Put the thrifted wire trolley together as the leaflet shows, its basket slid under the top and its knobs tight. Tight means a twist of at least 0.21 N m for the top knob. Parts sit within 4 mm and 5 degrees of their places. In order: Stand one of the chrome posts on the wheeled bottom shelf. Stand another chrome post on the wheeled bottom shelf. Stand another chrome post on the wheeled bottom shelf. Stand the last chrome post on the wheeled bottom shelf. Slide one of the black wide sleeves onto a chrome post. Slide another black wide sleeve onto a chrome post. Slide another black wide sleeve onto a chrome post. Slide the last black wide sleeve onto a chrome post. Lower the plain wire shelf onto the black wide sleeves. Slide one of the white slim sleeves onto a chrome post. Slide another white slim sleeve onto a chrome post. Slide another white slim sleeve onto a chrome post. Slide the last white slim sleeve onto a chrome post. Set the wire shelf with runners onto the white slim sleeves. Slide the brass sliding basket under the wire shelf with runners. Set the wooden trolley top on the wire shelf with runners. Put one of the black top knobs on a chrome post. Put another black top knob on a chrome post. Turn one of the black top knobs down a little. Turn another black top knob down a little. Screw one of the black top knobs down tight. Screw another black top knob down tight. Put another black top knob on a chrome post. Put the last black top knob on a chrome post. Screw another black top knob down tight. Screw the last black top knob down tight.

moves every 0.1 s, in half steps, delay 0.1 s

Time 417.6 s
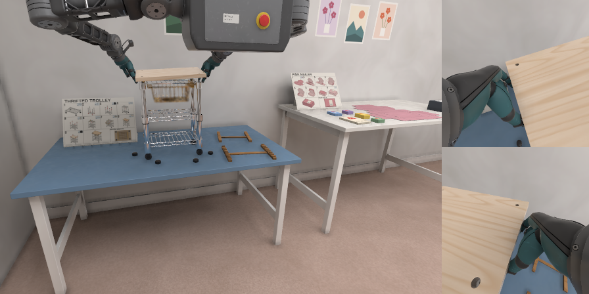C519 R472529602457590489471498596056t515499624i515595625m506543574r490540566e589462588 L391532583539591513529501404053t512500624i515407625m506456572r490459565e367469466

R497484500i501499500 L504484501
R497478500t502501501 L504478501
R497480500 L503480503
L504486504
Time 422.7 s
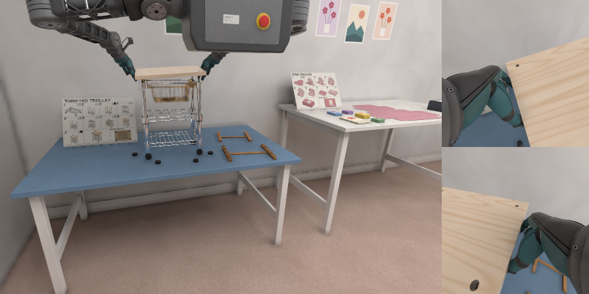C519 R472527602457590488471499596055t515500624i515595625m506543574r490540566e589461588 L391529584539591513529501404053t511500624i514407625m506456572r490459565e367469466

hold
hold
R499494501 L507494504
R501492501i501500501 L509492505
R503496503t503500500 L510496506
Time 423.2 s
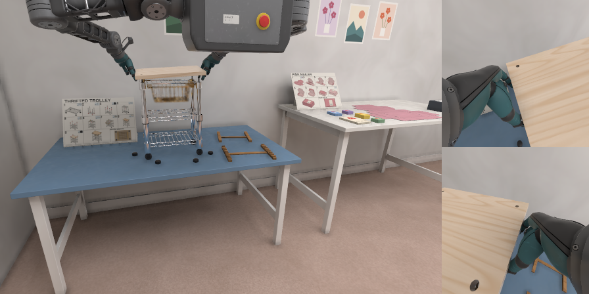C519 R472527602457590488471499596055t514499624i514594625m506543574r490540566e589461588 L391529584538591513529501404053t511500624i514407625m506456572r490459565e367469466

R503500503i502500500 L509500508
R500508503i502500500 L509506505
R499512501 L507510504
R497512500e493500502 L504512504
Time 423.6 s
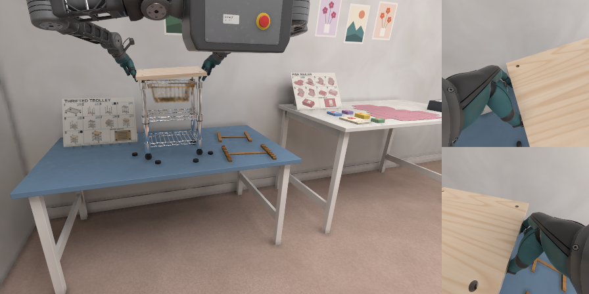C519 R473528603457590488471499596054t515499624i515593626m506543574r490540566e590461588 L392530584538591513529501404053t510500624i514407625m506456572r490459565e367469467

R497508500i502501500 L504508504
L504506501
hold
Rt501500500 L506502500
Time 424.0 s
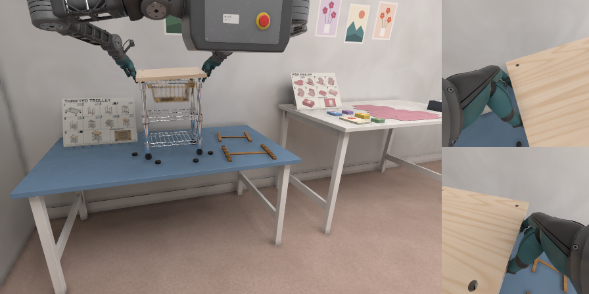C519 R473529603457590489471498596055t516499624i516595626m506543574r490540566e590462588 L392532585539591513529501404054t511500624i515407625m506456572r490459565e367470467

hold
hold
R497494500i500500499 L506492500
R497488500t500500501 L506486500
R497482500 L504480501
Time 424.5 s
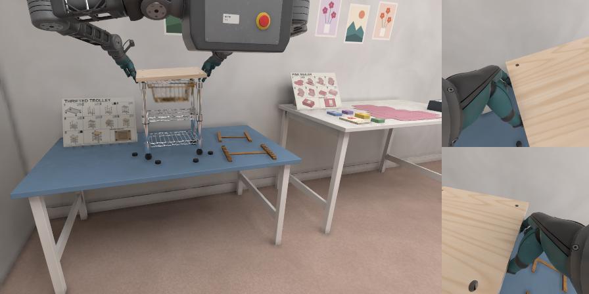C519 R473529603457590489471498596054t515499624i516594625m506543574r490540566e590462588 L392531584539591513529501404053t511500624i515407625m506456572r490459565e367470467

R497478500t501500500i500501500 L504478504
L504482504
Ri500500501
hold
